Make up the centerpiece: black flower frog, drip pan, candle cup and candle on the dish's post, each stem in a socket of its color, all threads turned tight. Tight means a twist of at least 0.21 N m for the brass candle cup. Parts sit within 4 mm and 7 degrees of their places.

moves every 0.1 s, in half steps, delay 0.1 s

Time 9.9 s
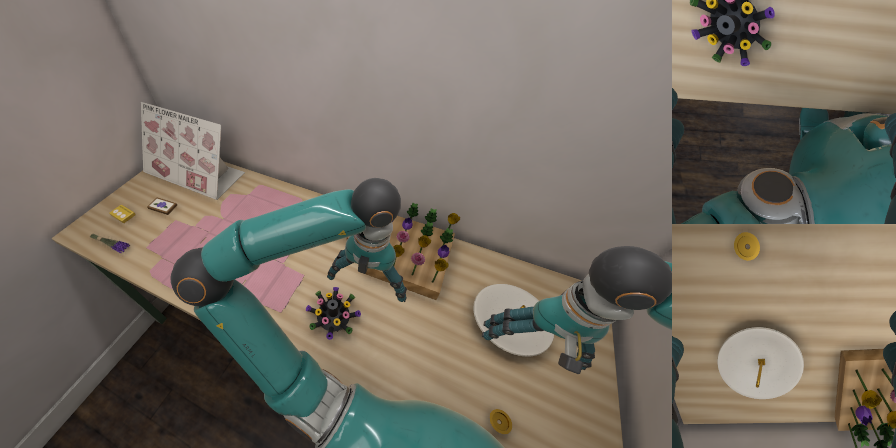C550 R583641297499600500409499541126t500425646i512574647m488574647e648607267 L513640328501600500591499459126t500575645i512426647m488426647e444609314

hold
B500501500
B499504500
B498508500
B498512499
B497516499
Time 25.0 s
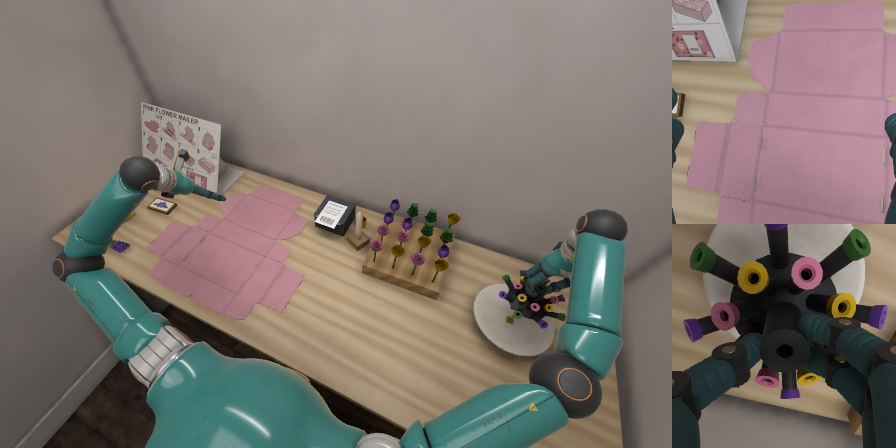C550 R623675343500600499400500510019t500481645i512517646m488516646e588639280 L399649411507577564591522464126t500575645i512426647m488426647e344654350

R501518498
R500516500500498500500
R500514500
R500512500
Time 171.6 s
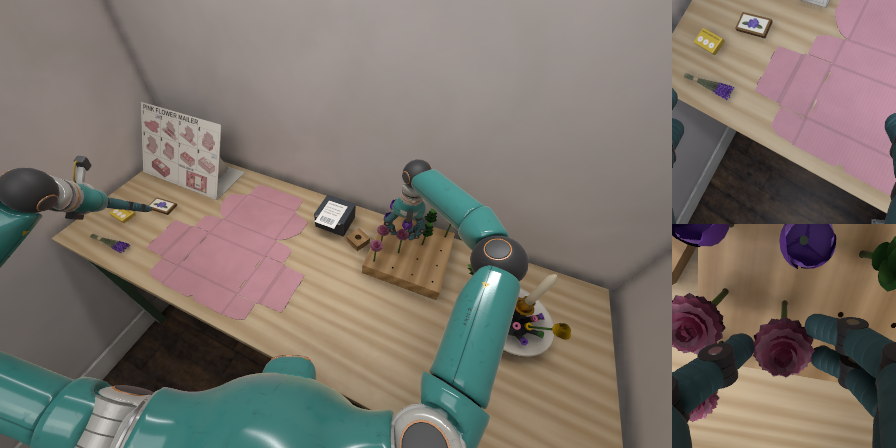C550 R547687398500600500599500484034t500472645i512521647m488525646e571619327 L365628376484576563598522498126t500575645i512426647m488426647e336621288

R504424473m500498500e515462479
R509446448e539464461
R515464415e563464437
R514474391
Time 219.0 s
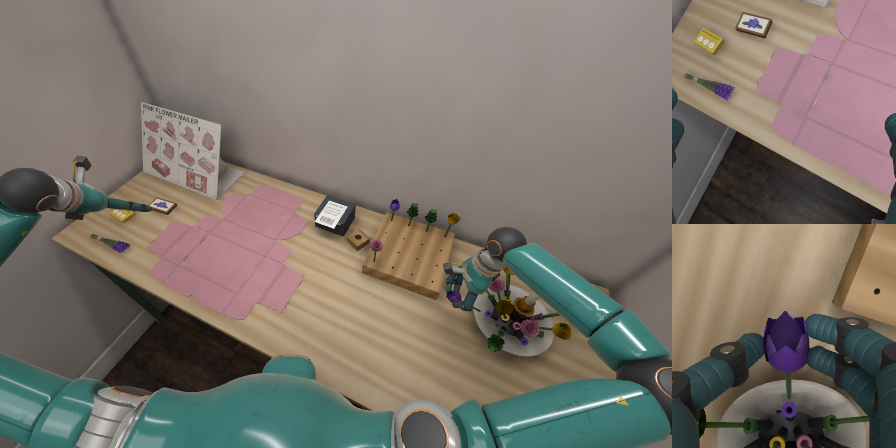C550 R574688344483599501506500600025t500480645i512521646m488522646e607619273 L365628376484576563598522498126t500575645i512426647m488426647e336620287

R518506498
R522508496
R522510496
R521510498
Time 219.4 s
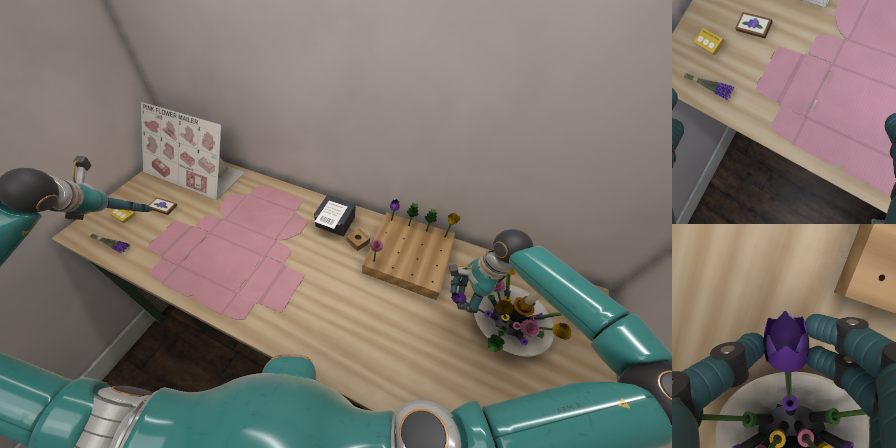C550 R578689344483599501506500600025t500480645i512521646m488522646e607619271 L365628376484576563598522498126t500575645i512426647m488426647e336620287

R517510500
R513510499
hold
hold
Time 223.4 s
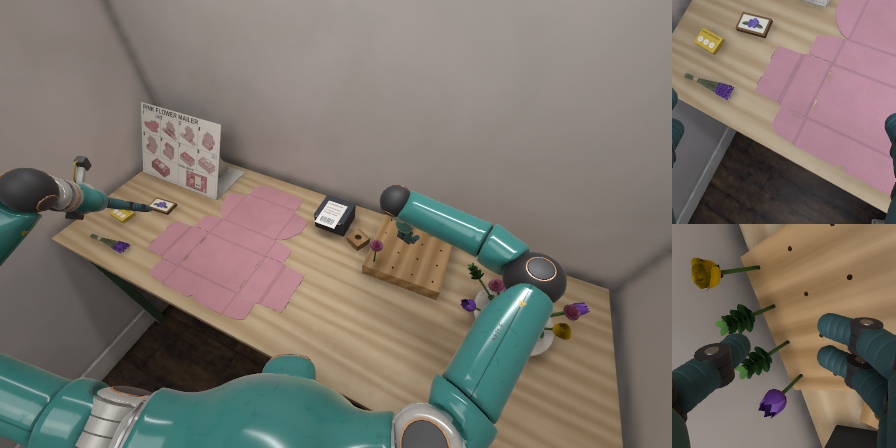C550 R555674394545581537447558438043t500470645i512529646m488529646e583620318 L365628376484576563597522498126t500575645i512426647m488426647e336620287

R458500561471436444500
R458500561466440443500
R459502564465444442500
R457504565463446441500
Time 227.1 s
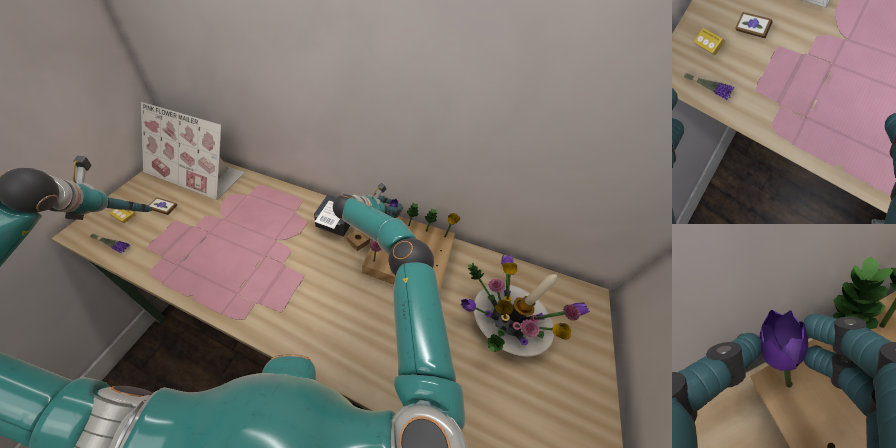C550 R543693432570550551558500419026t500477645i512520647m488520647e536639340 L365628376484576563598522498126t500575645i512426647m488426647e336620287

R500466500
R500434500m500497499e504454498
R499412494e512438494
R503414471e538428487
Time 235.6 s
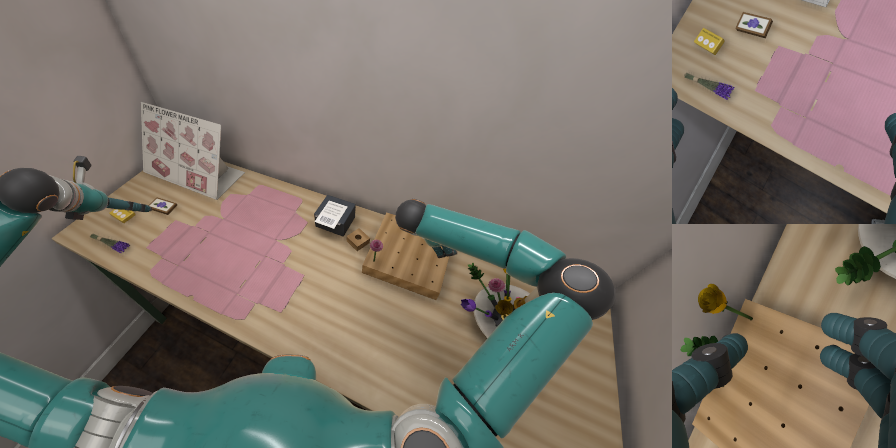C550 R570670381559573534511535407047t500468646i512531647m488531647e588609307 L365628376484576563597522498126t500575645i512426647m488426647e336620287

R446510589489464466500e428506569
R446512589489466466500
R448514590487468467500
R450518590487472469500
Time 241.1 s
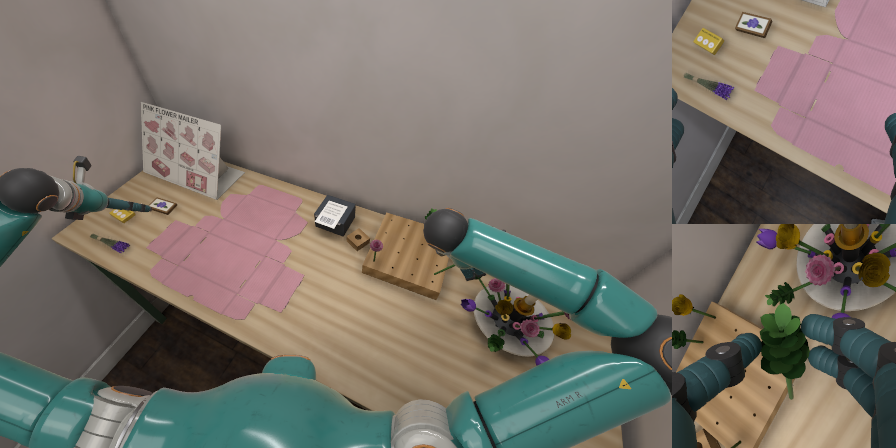C550 R574649346551581530511528405027t500477645i512519646m488523646e599603281 L365629376484576563598522498126t500575645i512426647m488426647e336620287

R552498390497528522500
R558502394497528522500
R566506400495528521500
R575512406495530521500
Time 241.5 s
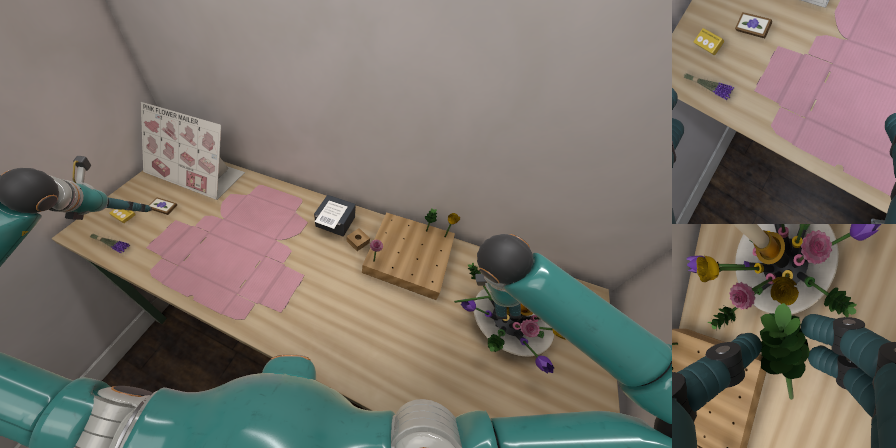C550 R586648323542589520487527405027t500477645i512519646m488523646e607614258 L365628376484576563598522498126t500575645i512426647m488426647e336620287

R582520413495530518500
R588524422495530518500t500503499i500498500m500497499e480530399
R594528434494530515500e470496406
R600530443493528514500e465472425
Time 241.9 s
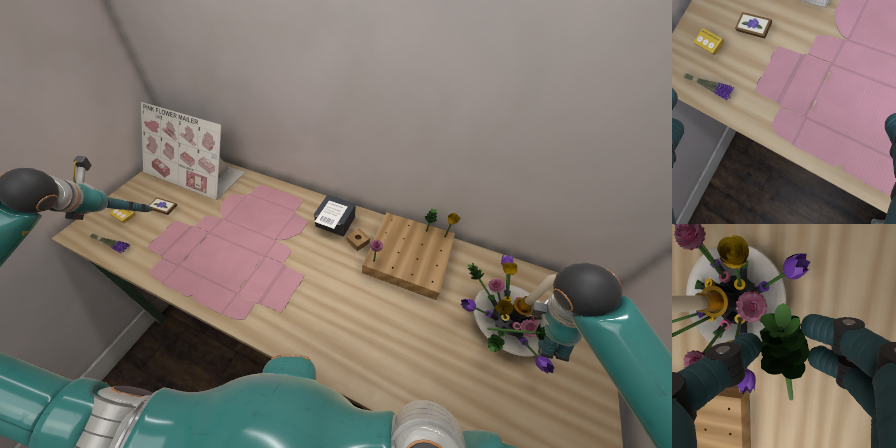C550 R604653305531595509463520409027t500477645i512519647m488523646e605625235 L366628376484576563598522498126t500575645i512426647m488426647e336620287

R606536456494526513500e471468454
R610544471495526511500e487480484
R612550485493526510500e504490512
R613556495493524510500e515492535
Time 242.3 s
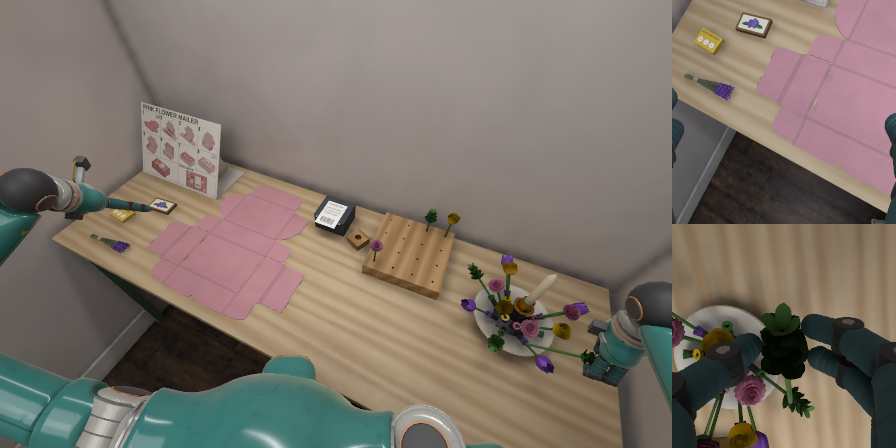C550 R626661296522597499444512418027t500477645i512519647m488523646e600620224 L365628376484576563598522498126t500575645i512426647m488426647e336620287

R609562507494522508500e521492554
R603568520493520507500e525492573
R585572535494518505500
R563570546495516504500
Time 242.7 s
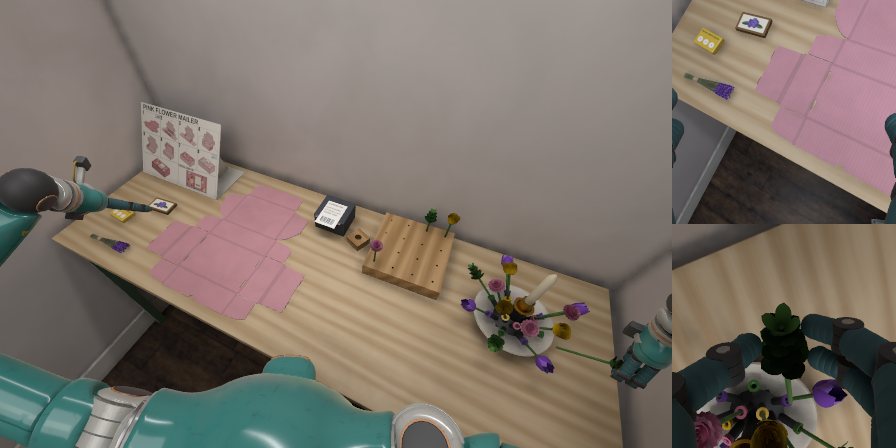C550 R649675297514598490431503428027t500477645i512519647m488523646e604618235 L365629376484576563598522498126t500575645i512426647m488426647e336620287

R537558542496512502500
R510538531497506501500
R498518518
R497506508
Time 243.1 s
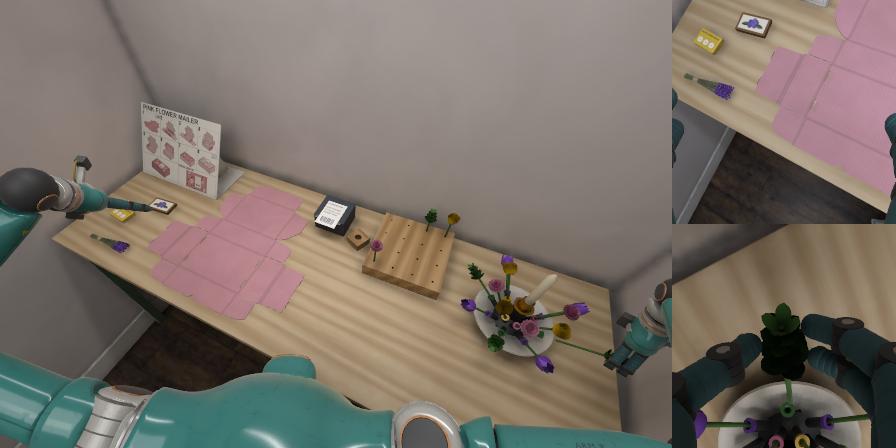C550 R656685305511598486426499433027t500477645i512519647m488523646e607618250 L365628376484576563598522498126t500575645i512426647m488426647e336620287

hold
hold
hold
R497502505
R492506509498502499500
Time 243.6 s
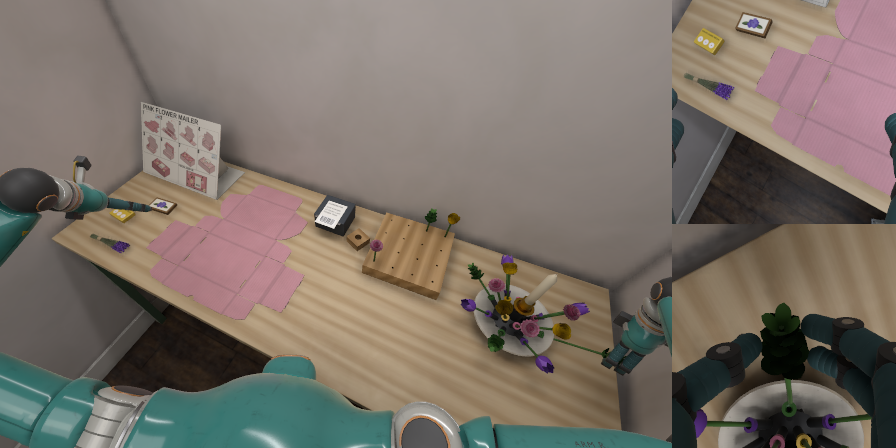C550 R655686305512598487426500433027t500477645i512519647m488523646e607618251 L365628376484576563598522498126t500575645i512426647m488426647e336620287

R487510515496502495500
R485512519496500495500
R484514520497500498500
R486514517497500498500
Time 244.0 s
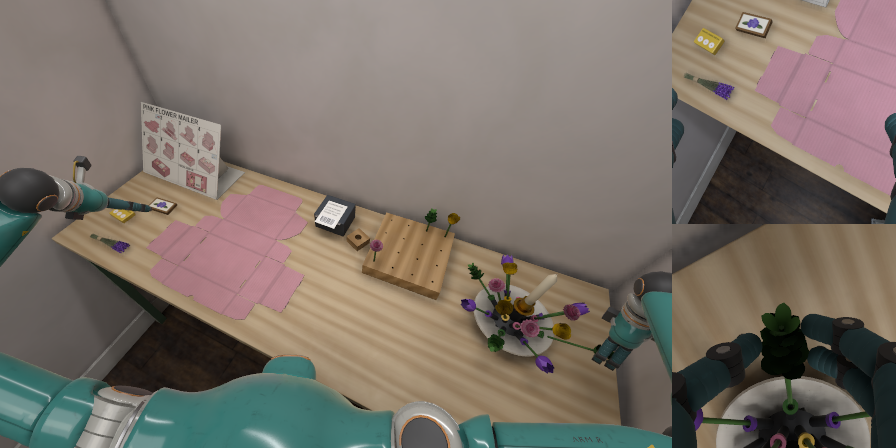C550 R653688308514598485425500433027t500477645i512519647m488523646e607618253 L365628376484576563598522498126t500575645i512426647m488426647e336620287

R488512514
R492510512
hold
R499502502
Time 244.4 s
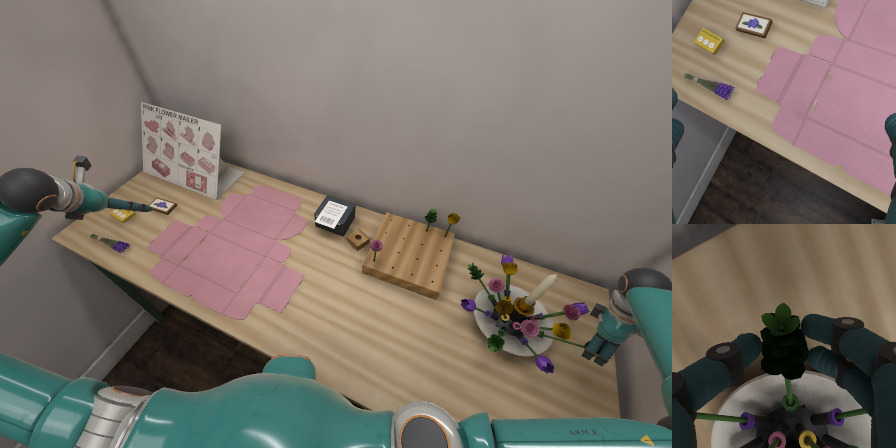C550 R650691311515597483425500433027t500477645i512519647m488523646e608618256 L365628376484576563598522498126t500575645i512426647m488426647e336620287

hold
hold
R498504503
R494508508
R489512512
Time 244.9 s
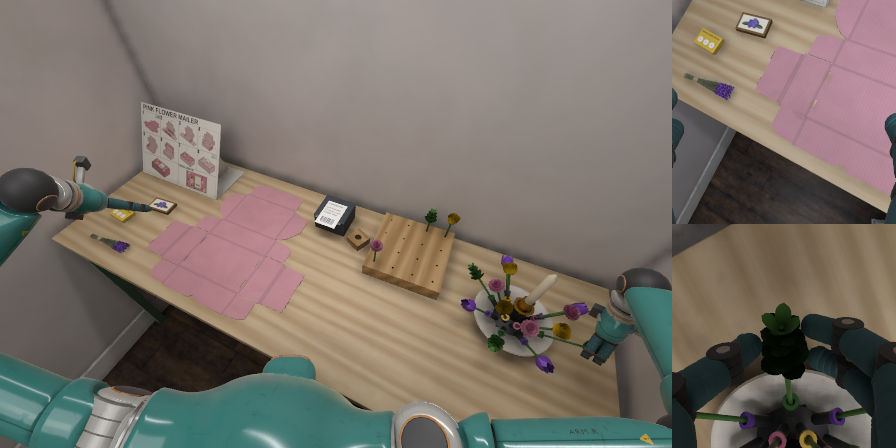C550 R650691312515597483425500433027t500477645i512519647m488523646e608618256 L365628376484576563598522498126t500575645i512426647m488426647e336620287

R488514514
R489514512
R492512509
R495506504
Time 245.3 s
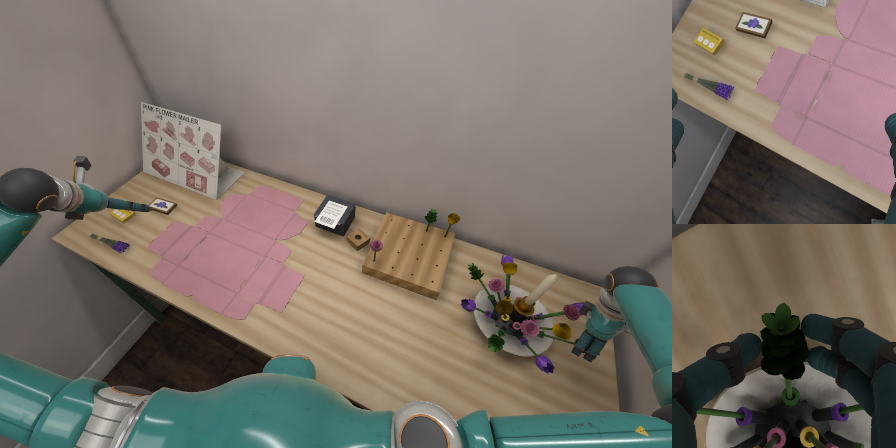C550 R648694314515597483425500433027t500477645i512519647m488523646e608618258 L365628376484576563598522498126t500575645i512426647m488426647e336620287

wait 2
R500498500t500502500m500499500
Rt500501500i500499500
Rt500499500i500501500m500501500
R499496502t500498500i500502500m500502500
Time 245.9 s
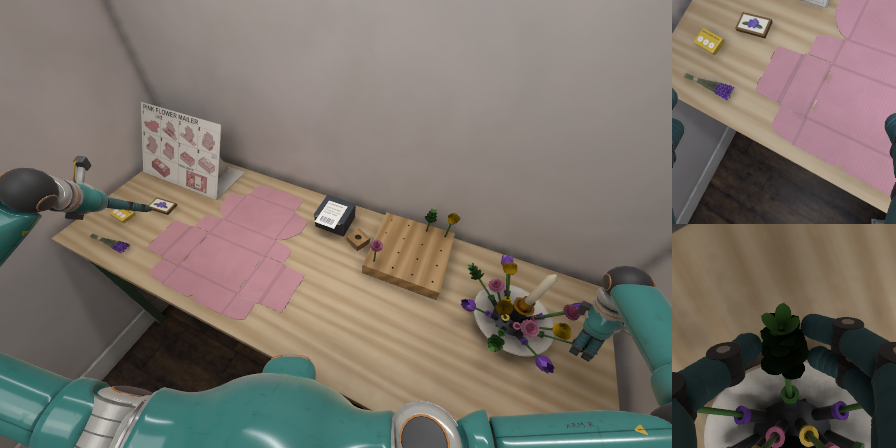C550 R647694315515597483425500433027t500477645i512519647m488523646e608618258 L365628376484576563598522498126t500575645i512426647m488426647e336620287

R498486503t500496500i500504500m500504500
R497472505t500495500i500506500m500505500
R493446507t500494500i500510500m500506500
R492424509504500501500m500504500
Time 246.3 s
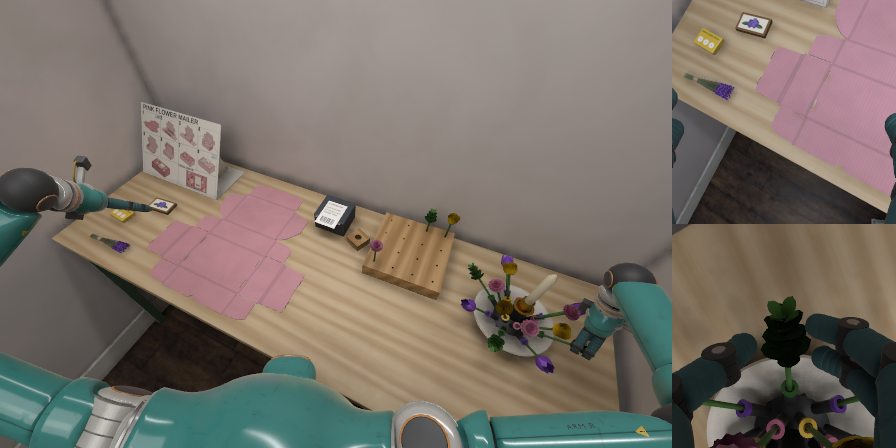C550 R647691315515598484425500433034t500473646i512523647m488526646e608618258 L365628376484576563598522498126t500575645i512426647m488426647e336620287

R493408507511500502500
R496402502517500504500
R499400497521500505500
R501400496521498505500
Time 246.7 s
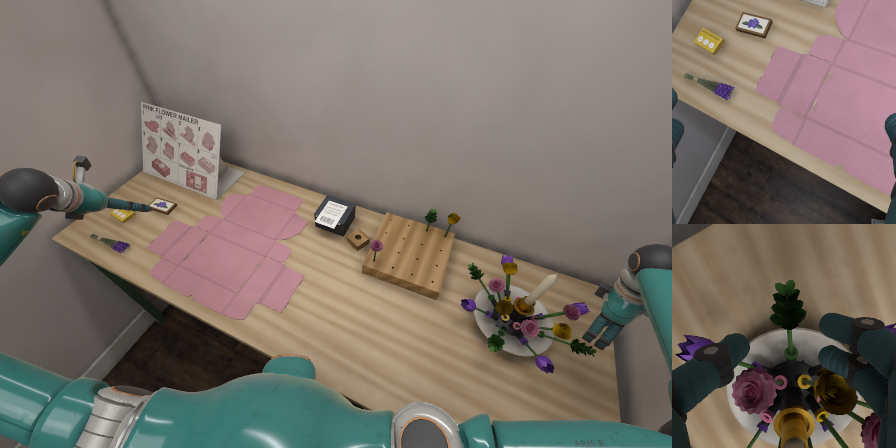C550 R645670317513599493425505434044t500469646i512530647m488530646e607616252 L365628376484576563598522498126t500575645i512426647m488426647e336620287

R502406494519498504500
R503416495517498504500e500502493
R502440497512500504500e501506498
R500462500508500503500
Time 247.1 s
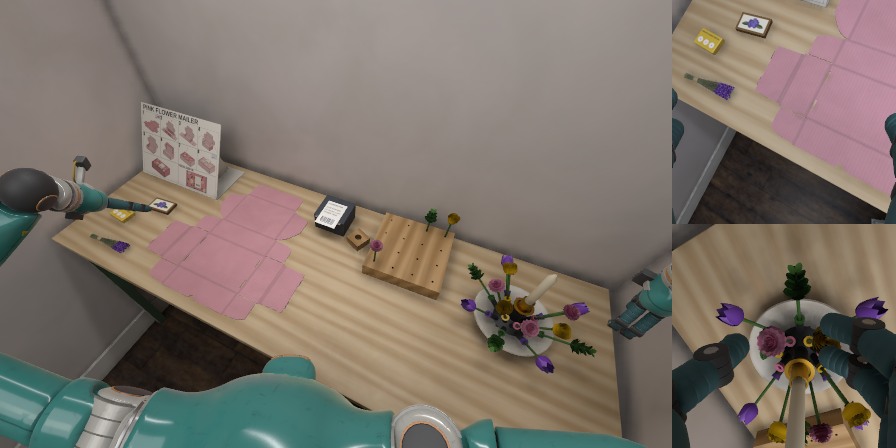C550 R646652316510599506426512434045t500469646i512531647m488530646e607616249 L365628376484576563598522498126t500575645i512426647m488426647e336620287

R500484500
hold
hold
hold
hold
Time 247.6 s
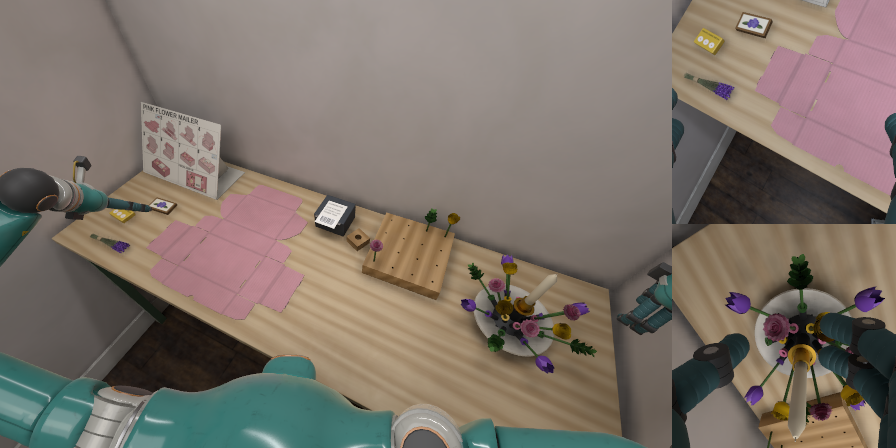C550 R646647316509599509426513434045t500469646i512531647m488530646e607617249 L365628376484576563598522498126t500575645i512426647m488426647e336620287

R502506501 L501508503
R502522504497500501500e497508505 L501526506497500501500e499534519
R501542506e493520507 L500546507e498570538
R499554504e491532503 L501558506497500501500e497596544
R498548499501500498500e489528495 L500550500e497592537
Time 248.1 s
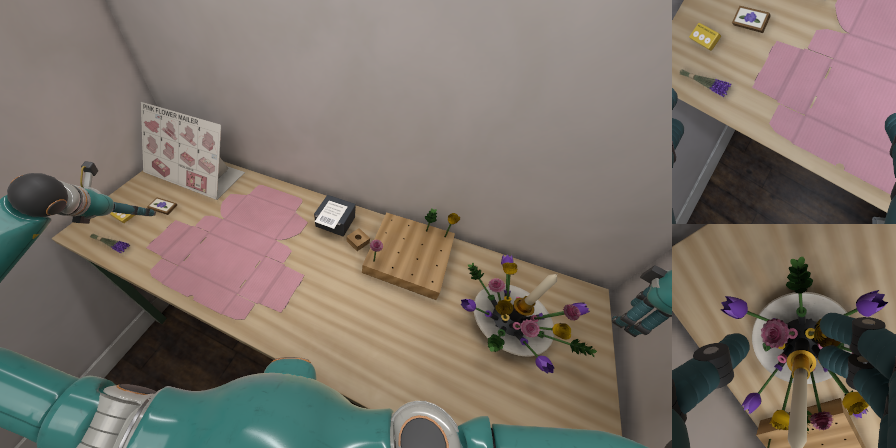C550 R646653317509599507426511434045t500469646i512531647m488530646e606618250 L366635377484577561597522498126t500575645i512426647m488426647e335628291

R501542496e489524495 L499542497e500576529
R499536497e488524499 L499534497e500562522
R498532499e488526499 L499532497e502556518
R498532499502500501500e488526499 L501532496501500498500e501556516
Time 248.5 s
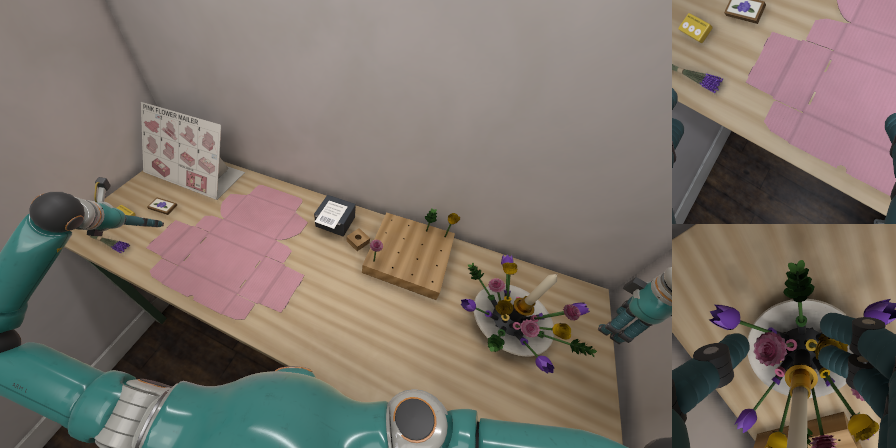C550 R646663317509599507426512434045t500469646i512531647m488530646e604624250 L365645377484577561597522498126t500575645i512426647m488426647e335645298

R499528497503500499500e488526499 L501524496503500499500e503548514
R501516496503500499500e490522500 L499512497e502532511
R501504498e493508500 L499500497502500501500
hold
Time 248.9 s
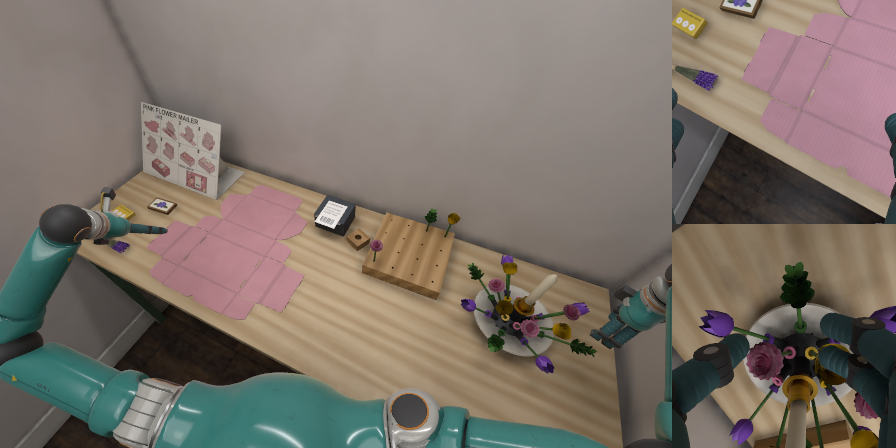C550 R646669316510599509426513434045t500469646i512531647m488530646e601630250 L365650376484577562597522498126t500575645i512426647m488426647e335656301

R500500500
hold
hold
R496502502502502501500t500497500i500502500m500503500
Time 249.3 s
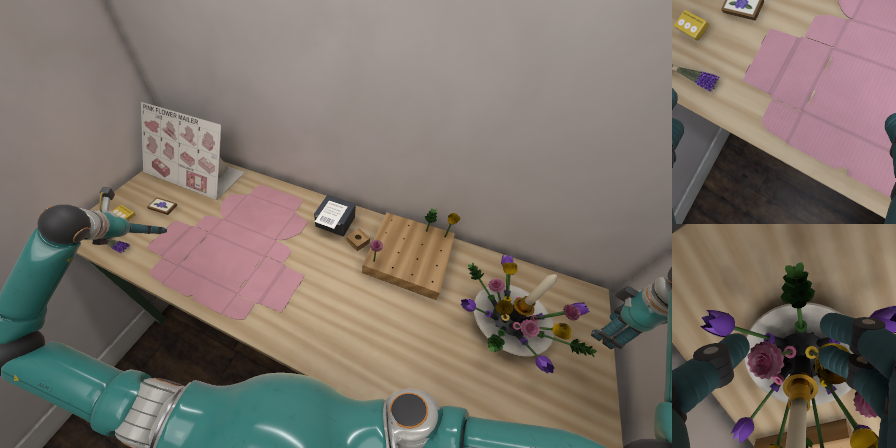C550 R646668316509599509426513434045t500469646i512531647m488530646e601629250 L365649376484576563597522498126t500575645i512426647m488426647e335656301

R487500505502508504500 L500502500
R461496514505522511500i500502500
R434492525505534518500
R418490531506542523500
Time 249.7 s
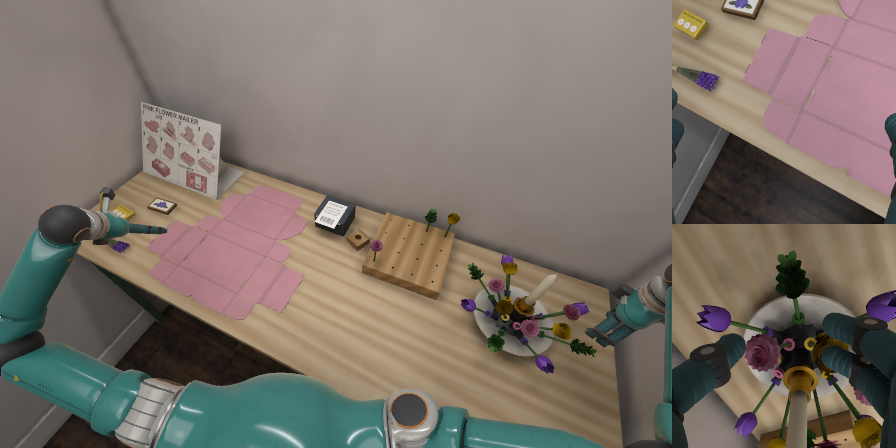C550 R642668318506599510420511440049t500466646i512532647m488533646e601629249 L365650376484576563597522498126t500575645i512426647m488426647e335656301

R411490534505548525500
R410488532503552527500
R412490532502552528500
R414490533500554532500
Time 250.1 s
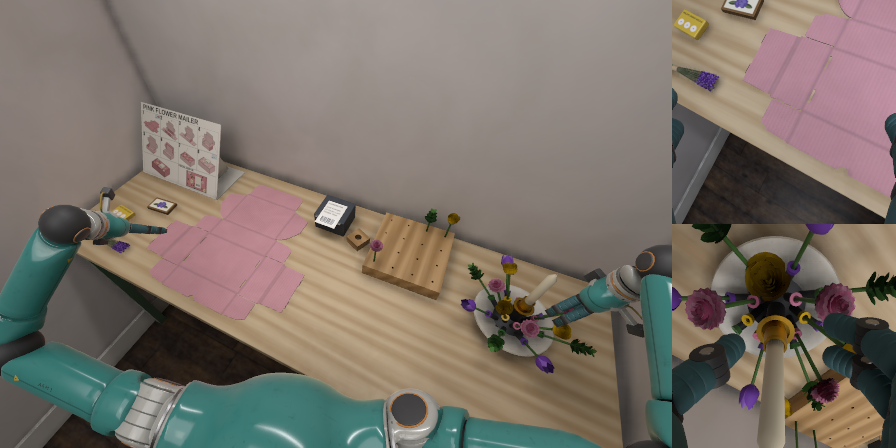C550 R623666324493599514404497471050t500466646i512533647m488533646e600628249 L365650376484576563597522498126t500575645i512426647m488426647e335656301

R416492534499554533500
R416492534496556534500
R417492535493556534500
R418494538489556536500
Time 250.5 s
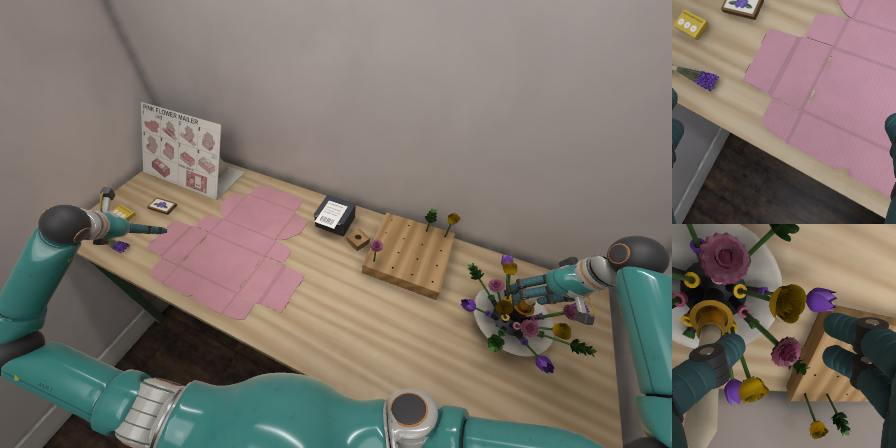C550 R604664332477595519404474511050t500466646i512533647m488533646e600627250 L365650376484576563597522498126t500575645i512426647m488426647e335656301

R420498539488554538500
R421498540487554537500
R421498540484552537500
R423502544482552541500
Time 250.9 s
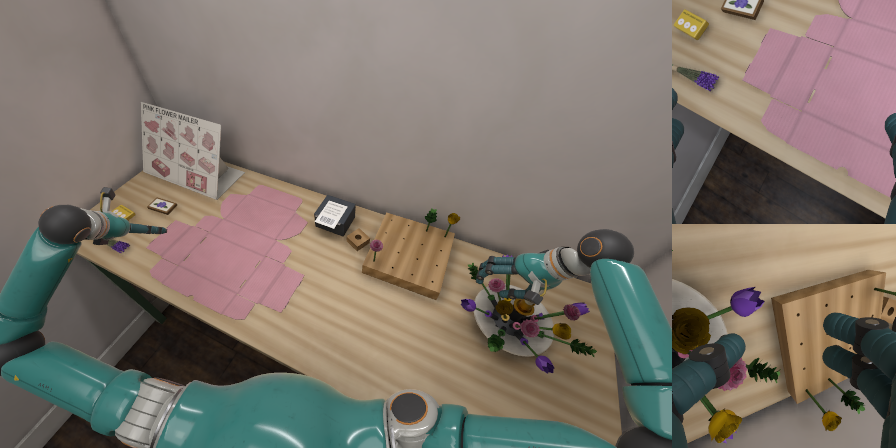C550 R586662340460589524426454549050t500466646i512533647m488533646e601627253 L365650376484576563597522498126t500575645i512426647m488426647e335656301

R425504545479550541500
R425506548477548540500
R428506552476546539500
R430510556473544540500
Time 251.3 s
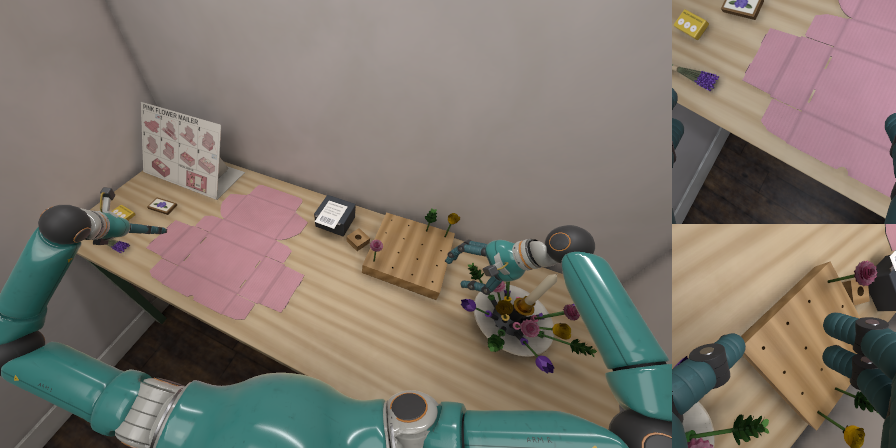C550 R569663350445579528465448578050t500466646i512533647m488533646e602629259 L365650376484576563597522498126t500575645i512426647m488426647e335656301

R429514560472542541500
R431518564472538541500
R433520566471536538500
R438524569469534537500
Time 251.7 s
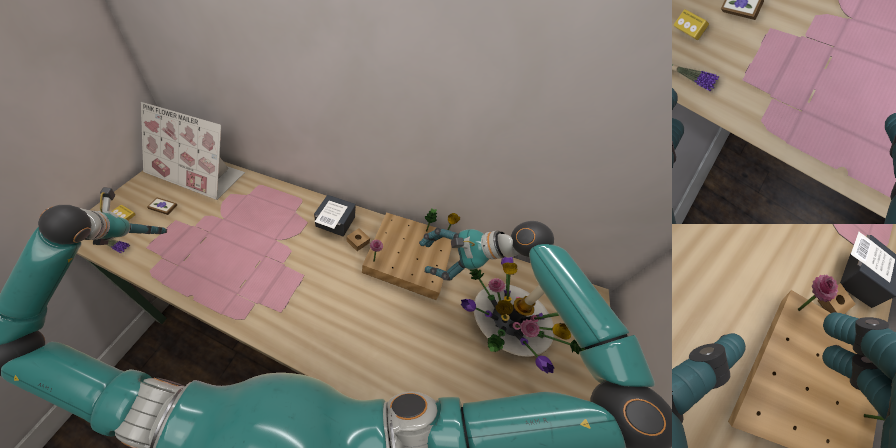C550 R553665362432567531505462592050t500466646i512533647m488533646e607637271 L365650376484576563597522498126t500575645i512426647m488426647e335656301

R440530573471530536500
R446534572473526532500
R453536565475522529500e492548565
R469528542484516520500e493526539
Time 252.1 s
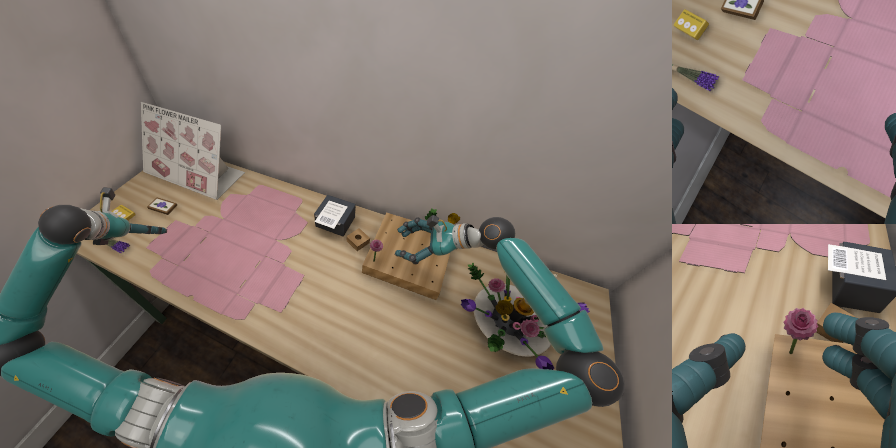C550 R540671378423555533532488594050t500466646i512533647m488533646e608653288 L365650376484576563597522498126t500575645i512426647m488426647e335656301

R482518522492510512500
R494510508497504505500
hold
hold
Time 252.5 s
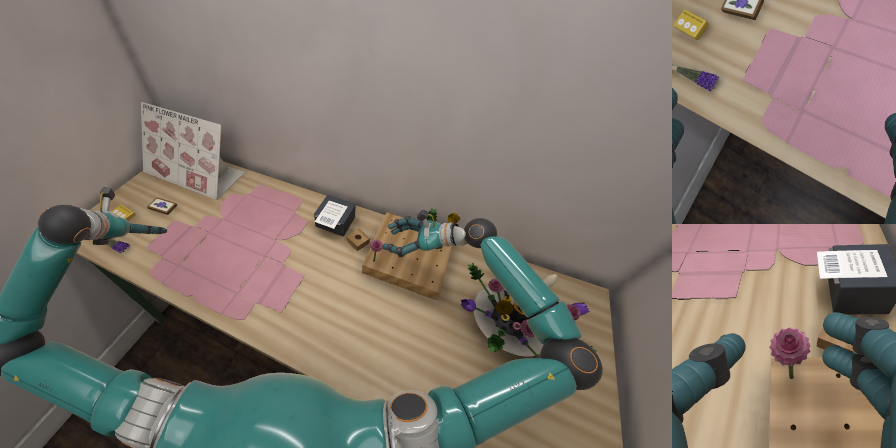C550 R535675384420550535540500592050t500466646i512533647m488533646e607657294 L365650376484576563597522498126t500575645i512426647m488426647e335656301

hold
R497508501t500503500i500497500m500497500
R493518503t500507499i500495499m500496500
R491528506t500503500i500497500m500497500
